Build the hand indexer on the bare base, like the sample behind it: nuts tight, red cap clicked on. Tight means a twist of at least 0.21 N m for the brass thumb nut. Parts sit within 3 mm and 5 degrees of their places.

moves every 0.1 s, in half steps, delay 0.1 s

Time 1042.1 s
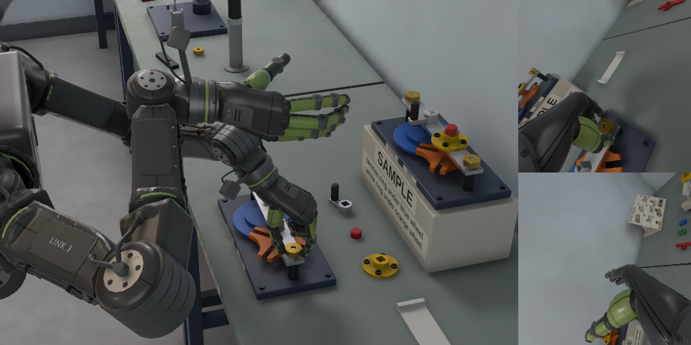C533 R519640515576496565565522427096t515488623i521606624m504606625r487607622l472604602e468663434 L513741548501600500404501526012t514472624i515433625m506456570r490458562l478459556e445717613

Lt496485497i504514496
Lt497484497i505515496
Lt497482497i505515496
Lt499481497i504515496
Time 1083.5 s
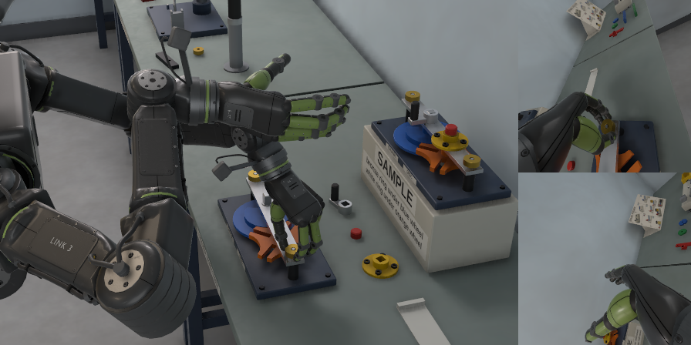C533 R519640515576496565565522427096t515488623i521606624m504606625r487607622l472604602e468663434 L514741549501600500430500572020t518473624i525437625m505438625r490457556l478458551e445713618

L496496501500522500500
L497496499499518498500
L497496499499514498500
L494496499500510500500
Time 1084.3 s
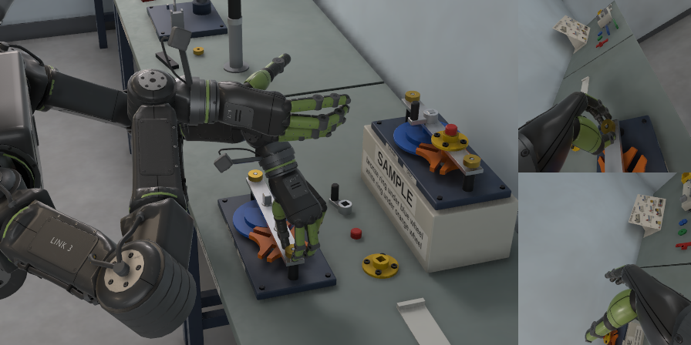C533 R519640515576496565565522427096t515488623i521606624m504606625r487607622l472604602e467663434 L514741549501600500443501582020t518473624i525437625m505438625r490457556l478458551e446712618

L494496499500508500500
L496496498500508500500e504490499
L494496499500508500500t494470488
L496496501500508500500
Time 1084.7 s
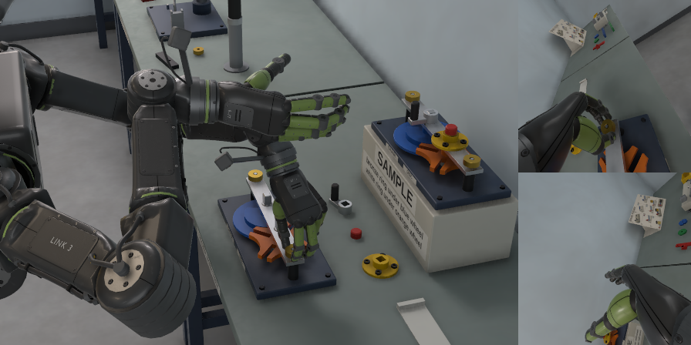C533 R519640515576496565565522427096t515488623i521606624m504606625r487607622l472604602e467663433 L514741549501600500448500585020t517473624i525437625m505438625r490457556l478458551e447710618

L497496499500508500500
L496496498500508500500
L494496499500508500500
L494496499500508500500t493470488
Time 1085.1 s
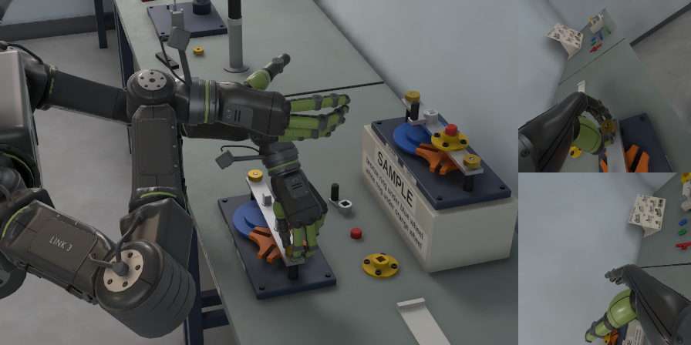C533 R519640515576496565565522427096t515488623i521606624m504606625r487607622l472604602e467663433 L514741549501600500451500587020t517473624i525437625m505438625r490457556l478458551e447710618

L496498498500508500500
L494496499500508500500
L494496499498508501500
L496498498498508501500
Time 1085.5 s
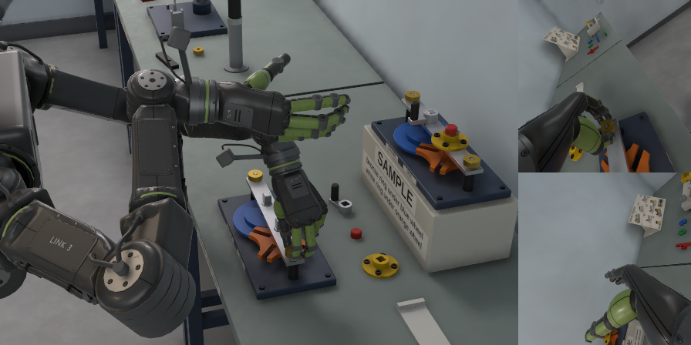C533 R519640515576496565565522427096t515488623i521606624m504606625r487607622l472604602e467663433 L514741549501600500456500590020t516473624i525437625m505438625r490457556l478458551e447709617

L496496498500508500500
L494496499500508500500
L496498498500508500500
L498498501500500500500
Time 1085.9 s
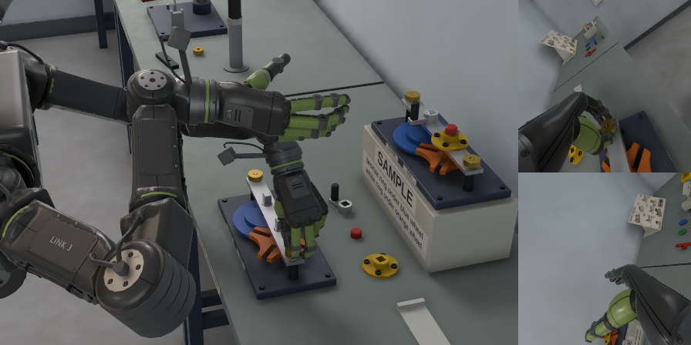C533 R519640515576496565565522427096t515488623i521606624m504606625r487607622l472604602e467663433 L514741549501600500460500592020t516473624i525437625m505439625r490457556l478458551e448709616

Lt493470488m501513494
hold
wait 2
L496496501t495474490i497515494m500510495
L496494501t497489497i498506498m500505498
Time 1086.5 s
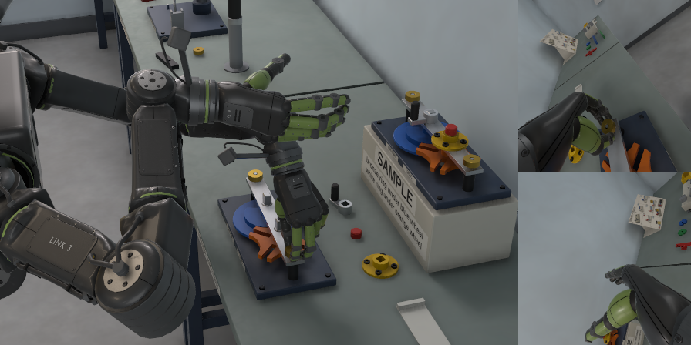C533 R519640515576496565565522427096t515488623i521606624m504606625r487607622l472604602e467663433 L514741549501600500458500591020t515473624i525437625m506438625r490457556l478458551e448709617

Lt500501500i500499500m500499500
L496492501t500503500i500497500m500497500
Lt500504500i501496500m500496500
Lt499508500i500489500m500489500r500502503l500502503
Li499491500m501488500r501503504l500501503
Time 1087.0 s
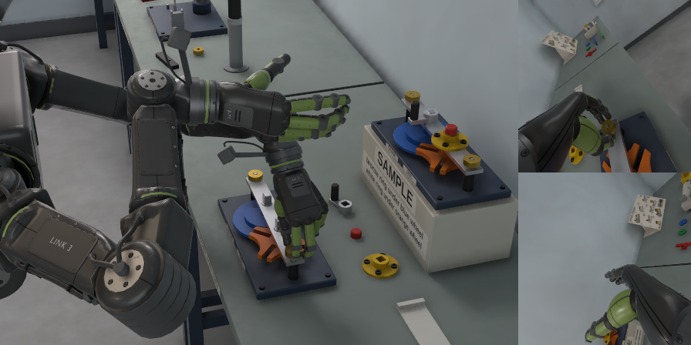C533 R519640515576496565565522427096t515488623i521606624m504606625r487607622l472604602e467663434 L514740549501600500459500591028t515477624i525433625m505434625r490457556l478458551e448709617

Lt500503500i499494500m501492500r500502506l501502506
Li499499500m501498500l501500504
Lm500501500r500500503l500500503
L498484504500498500500i500499500r500500502l500500502
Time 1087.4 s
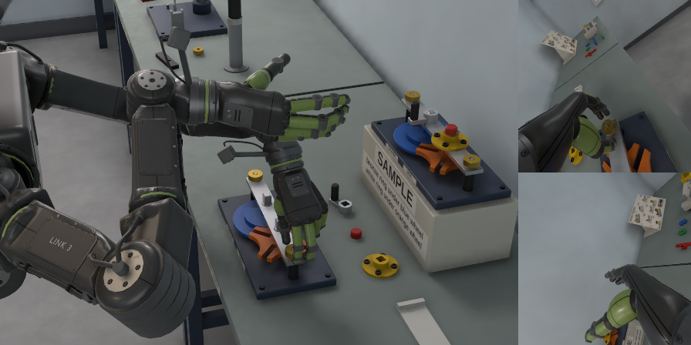C533 R519640515576496565565522427096t515488623i521606624m504606625r487607622l472604602e467663434 L514741549501600500459500591041t515482624i524425625m506425625r490460562l478460556e448709617

L499460506r500500502
L505454518500490500500m500499500r500500502
L516472538500480500500r500500502l500500501
L523490552500472500500r500500502
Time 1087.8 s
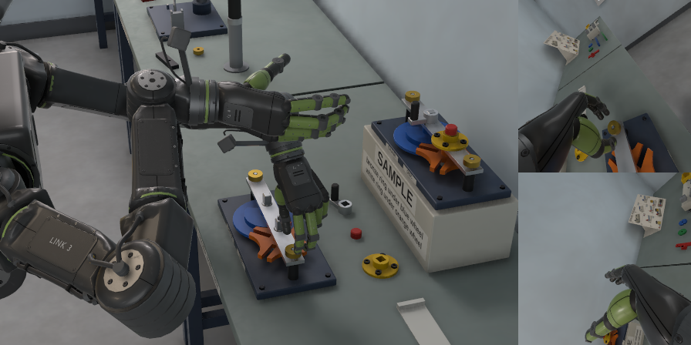C533 R519640514576496565565522427096t515488623i521606624m504606625r487607622l472604602e468663434 L515734552501600500453500589042t515481624i524424625m506425625r490460565l478460558e448706619

L527494561500468500500
L528496563499468498500l501501501
L528496563501466497500
L527496561500466500500
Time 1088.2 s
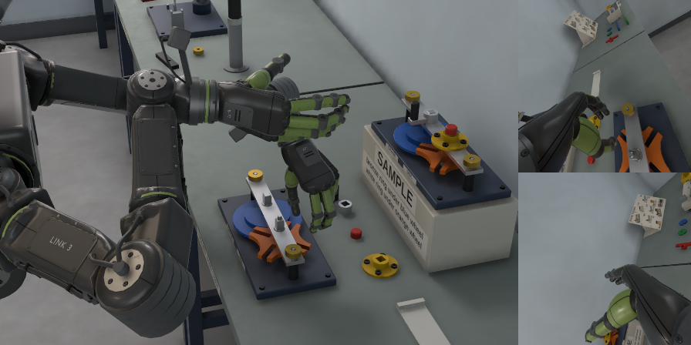C533 R519640515576496565565522427096t515488623i521606624m504606625r487607622l472604602e467663434 L522733565501600500434501575042t515481624i524424625m506424625r490460566l478461559e446705625

L526496560500468500500
L520498547502476499500
L509498523502488499500
hold
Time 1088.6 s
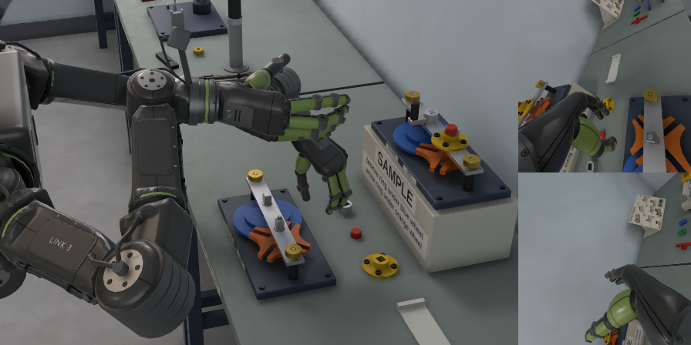C533 R519640515576496565565522427096t515488623i521606624m504606625r487607622l472604602e467663433 L527733576501600501420500560042t515481624i524424625m506424625r490460566l479461560e445705627

L497498499500500500500
hold
Lt500501500i500499500m500501500
Lt500508502i498491502m499509497
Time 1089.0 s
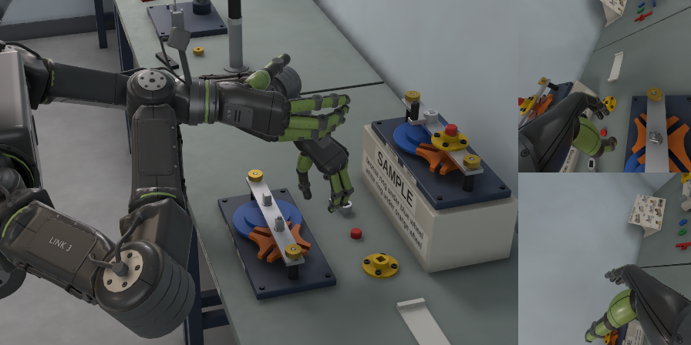C533 R519640514576496565565522427096t515488623i521606624m504606625r487607622l472604602e467663433 L527733576501600501419500559042t515481624i524424625m506424625r490460566l479461560e445705627

Lt500518501i496480501m499525479
Lt500523500i494478500m500531459
Lt500523497i494481497m500521459
Li495489497m501507475
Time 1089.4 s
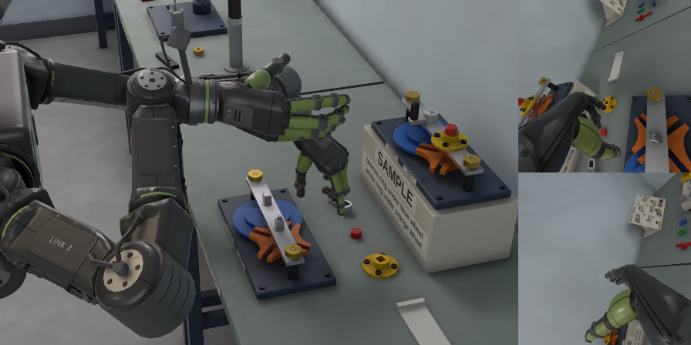C533 R519640515576496565565522427096t515488623i521606624m504606625r487607622l472604602e467663433 L527733576501600501419500559061t515505625i518400626m505456587r490460566l479461560e445705627

Lm501500488
Lm501500494
Lt500501500m500500496
hold
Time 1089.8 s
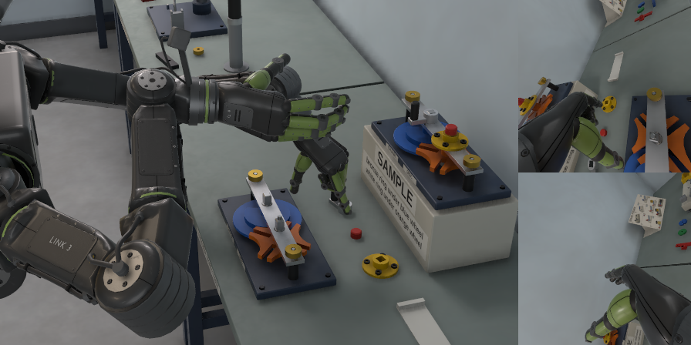C533 R519640515576496565565522427096t515488623i521606624m504606625r487607622l472604602e467663433 L527733576501600501420500559072t515512623i515395624m506456575r490460566l479461560e445705627

L498498504t500494502i500503501
L507500522500490500500t500483502i500512502
L519504545500476500500t500484501
L526506562500468500500t500489500i500512500
L530508572500464500500t500491499i500509499
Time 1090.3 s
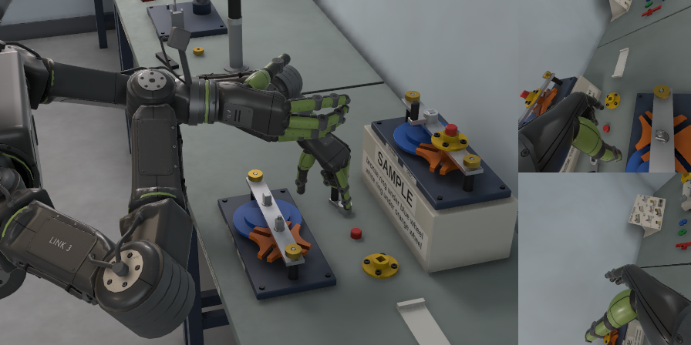C533 R519640515576496565565522427096t515488623i521606624m504606625r487607622l472604602e467663433 L531734582501600501413500550050t515497625i515407626m506456575r490460566l479461560e445704629

L532512572499464498500t500488500i500510500
L532516568499464498500t500487500i500512500
L526526560500466500500t500497500i500504500
L521530549502470499500t501489499i501512499m500500498r500500498l500500498
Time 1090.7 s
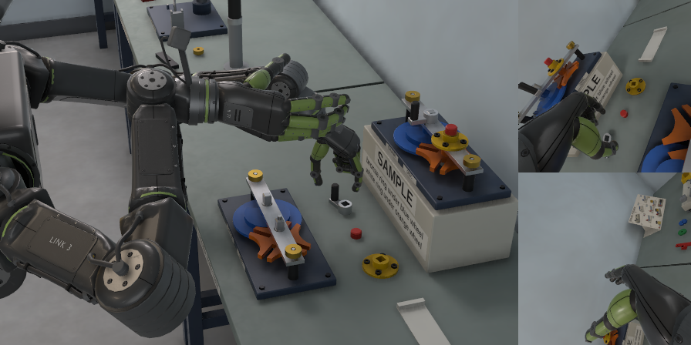C533 R519640515576496565565522427096t515488623i521606624m504606625r487607622l472604602e467663433 L538737597500600500403500524031t515484625i515420626m506456575r490460566l479461560e444704629

L511522531502480499500t500498500i500504500m500500499r500500499l501500500
Lr500500501l500500501
Li499499500m500500501r500500501l500500501
L497498499
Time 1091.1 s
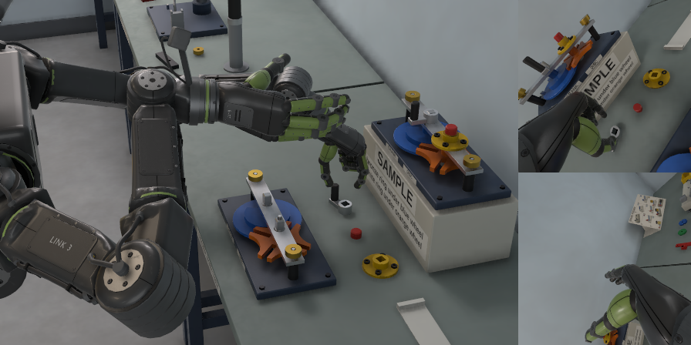C533 R519640515576496565565522427096t515488623i521606624m504606625r487607622l472604602e467663433 L541741602501600501401501512025t515481624i516425626m506456573r490460566l479461560e444705629

L497500502
L500514507
L506534513
L506546513500502500500
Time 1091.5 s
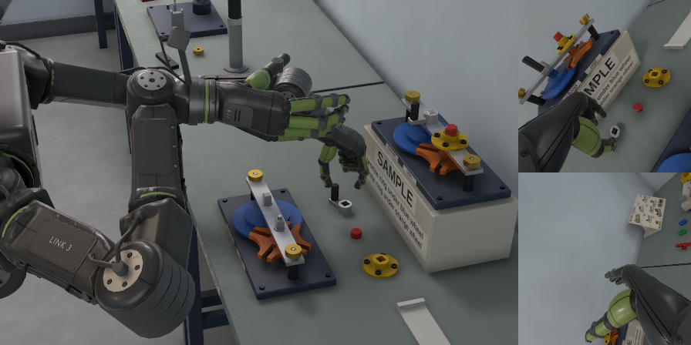C533 R519640515576496565565522427096t515488623i521606624m504606625r487607622l472604602e467663433 L541744603501600501401501512026t515482625i515425625m506456574r490460566l479461560e444706628

L503548512
L500546507
L499542503
L498526501
